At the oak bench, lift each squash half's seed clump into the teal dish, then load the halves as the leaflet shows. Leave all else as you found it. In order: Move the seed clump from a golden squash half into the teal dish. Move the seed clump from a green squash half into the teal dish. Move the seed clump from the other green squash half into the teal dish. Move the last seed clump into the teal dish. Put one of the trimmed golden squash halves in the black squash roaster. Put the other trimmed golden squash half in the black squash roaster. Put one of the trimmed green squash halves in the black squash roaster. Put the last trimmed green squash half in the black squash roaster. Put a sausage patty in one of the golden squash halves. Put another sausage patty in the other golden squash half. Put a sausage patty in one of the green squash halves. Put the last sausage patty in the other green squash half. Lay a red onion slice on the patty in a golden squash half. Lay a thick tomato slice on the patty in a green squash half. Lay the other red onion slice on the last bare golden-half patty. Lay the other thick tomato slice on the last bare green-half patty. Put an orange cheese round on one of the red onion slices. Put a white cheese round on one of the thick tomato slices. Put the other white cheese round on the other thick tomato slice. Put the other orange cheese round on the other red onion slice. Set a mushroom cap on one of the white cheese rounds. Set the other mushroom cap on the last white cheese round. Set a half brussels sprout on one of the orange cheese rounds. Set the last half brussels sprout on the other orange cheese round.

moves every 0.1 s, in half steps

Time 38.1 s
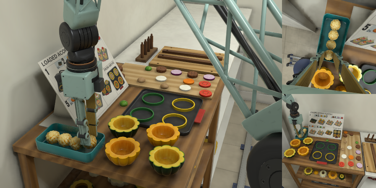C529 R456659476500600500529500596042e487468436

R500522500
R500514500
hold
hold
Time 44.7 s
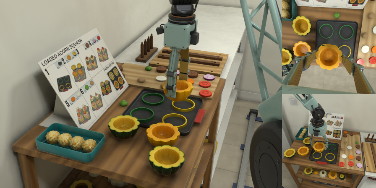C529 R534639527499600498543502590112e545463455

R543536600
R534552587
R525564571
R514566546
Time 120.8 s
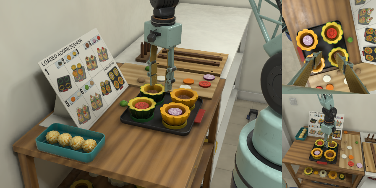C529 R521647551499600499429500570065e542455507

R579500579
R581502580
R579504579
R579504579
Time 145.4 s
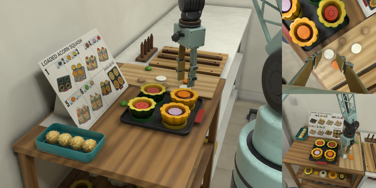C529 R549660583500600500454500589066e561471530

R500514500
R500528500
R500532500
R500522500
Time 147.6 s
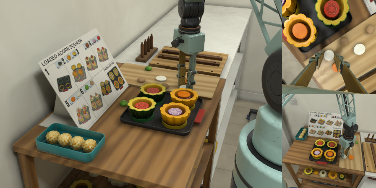C529 R549666583500600500454500589048e560475533

R490448490
R480436479
R461436456
R443444436
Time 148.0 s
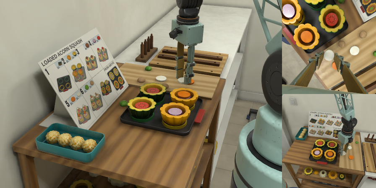C529 R545654579500600501454499589048e559465524

R429458423
R426474418
R425484416
R423490415
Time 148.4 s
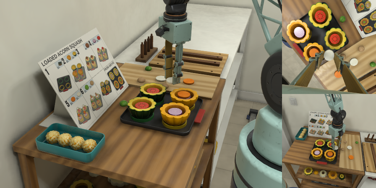C529 R530647562500600502454499589048e548457512

R421496413
R421500413
R423506415
R425510416
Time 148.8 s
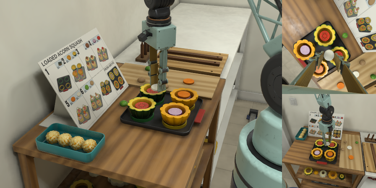C529 R514647545501600502455499589048e536454502

R429516423
R439520433
R457528454
R474532472
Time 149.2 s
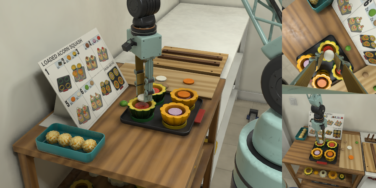C529 R502650531501600502454499589048e525455497

R490528488
R497518495
R500508500
hold
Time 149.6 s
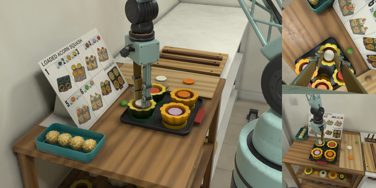C529 R500655530500600500454500589048e522458499

hold
hold
R500500500500500500517
hold
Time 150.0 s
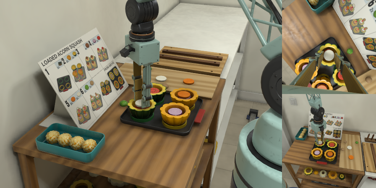C529 R500655530500600500454500589048e522458499

hold
hold
hold
hold
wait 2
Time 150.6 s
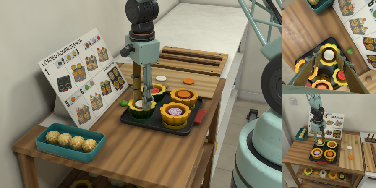C529 R500655530500600500454500589066e522458499

R501484504
R503470513
R512460538
R519464564
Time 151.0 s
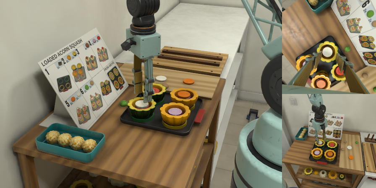C529 R502649534500600501454499589066e526455497

R527474592
R532484604
R532494612
R532498614
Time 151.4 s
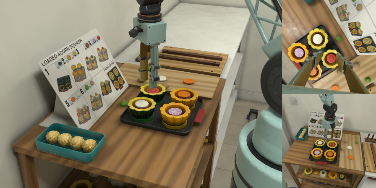C529 R508645556500600499454501589066e534457505

R534502614
R534508612
R534510612
R532512612
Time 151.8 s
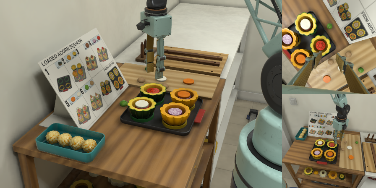C529 R515646579500600498454501589066e541464517

R532516612
R533522610
R531532601
R527538590
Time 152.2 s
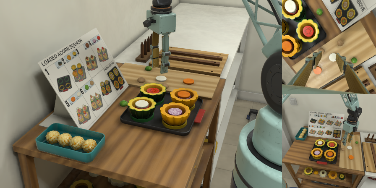C529 R521651600500600498454502589066e546475529

R519544564
R510544537
R503536515
R501524506
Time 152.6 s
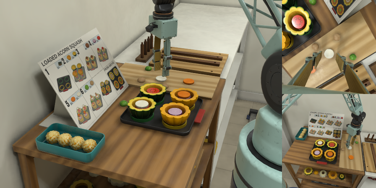C529 R523659607500600499454501589066e547484536

hold
hold
hold
R500514500
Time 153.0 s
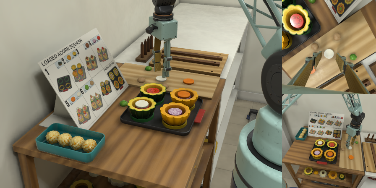C529 R523660607500600500454500589066e546484536

R500528502
R502532502
R500522502
R500512500
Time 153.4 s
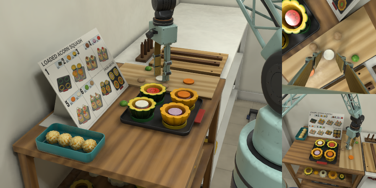C529 R523665608500600500454500589066e546487539

R500508500
R500504500
hold
R500502500500500500481
hold
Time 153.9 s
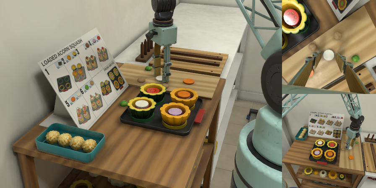C529 R523666608500600500454500589065e546488539

hold
hold
hold
hold
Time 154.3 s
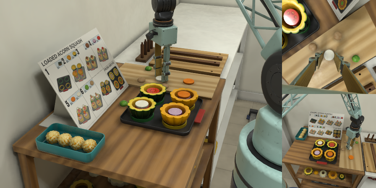C529 R523666608500600500454500589049e546488539

R498486498
R497472493
R495454478
R491448459
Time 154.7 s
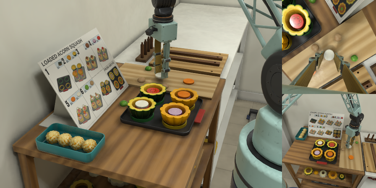C529 R523660605500600501454499589048e546484536

R484446433
R479450411
R476460398
R475466394
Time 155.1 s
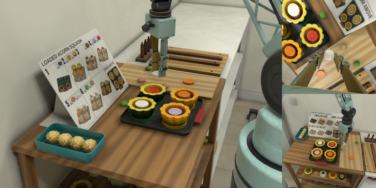C529 R518650587500600502454498589048e544470524

R475476394
R475484394
R477498403
R480512416
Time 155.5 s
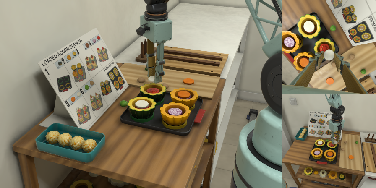C529 R513648566500600502454498589048e539461513

R486528444
R492536472
R498532491
R500520498
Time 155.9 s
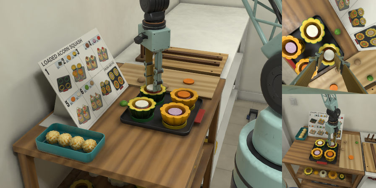C529 R512654560500600501455499589048e535463513

R500508500
hold
hold
hold
R500500500500500500517
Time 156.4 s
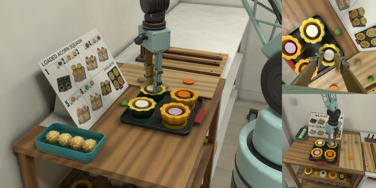C529 R512655560500600500454500589048e535464514

hold
hold
hold
hold
hold
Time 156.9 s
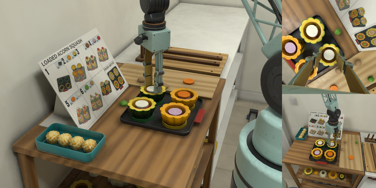C529 R512655560500600500454500589066e535464514

R507486506
R515474514
R534470530
R553478549
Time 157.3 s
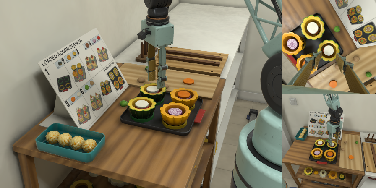C529 R517650564500600500454500589066e539462513

R571486565
R582490574
R585498576
R585502578
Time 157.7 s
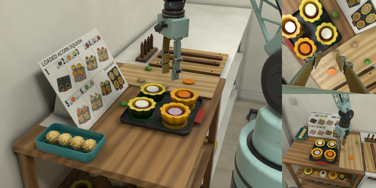C529 R533649580499600499454500589066e551463520

R585506578
R583512576
R578522571
R568532562
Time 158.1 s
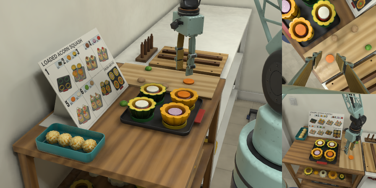C529 R550651595499600499454501589066e563469528

R548540543
R527542525
R510534508
R502522502
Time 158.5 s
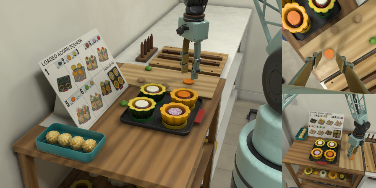C529 R555659600499600499454500589066e567476535

R498512500
hold
R500500500
hold
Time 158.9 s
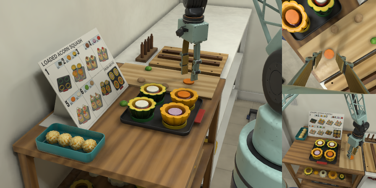C529 R555660599500600500454500589066e566477536

hold
hold
R500514500
R500528502
R500532502
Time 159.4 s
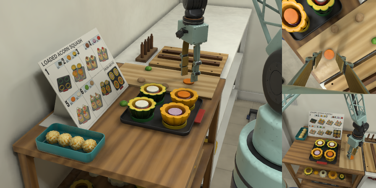C529 R555663599500600500454500589066e566478537

R500522500
R500512498
R500510500
hold
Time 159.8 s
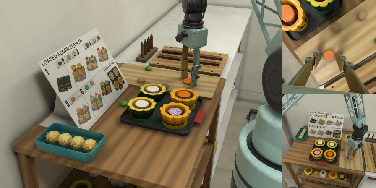C529 R555666599500600500454500589066e565481539

hold
R500500500500500500481
hold
hold
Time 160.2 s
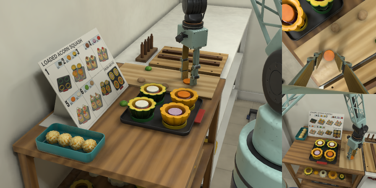C529 R555666600500600500454500589052e565481539

hold
hold
hold
hold
R500500500500500500497
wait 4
R498486500
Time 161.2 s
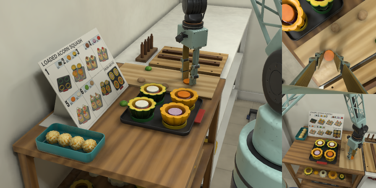C529 R555666600500600500454500589048e565481539

R495472495
R484458478
R471456457
R458456433
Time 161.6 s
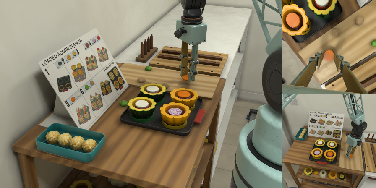C529 R552659595500600501454499589048e564474533

R451460415
R452466405
R453472397
R458478396
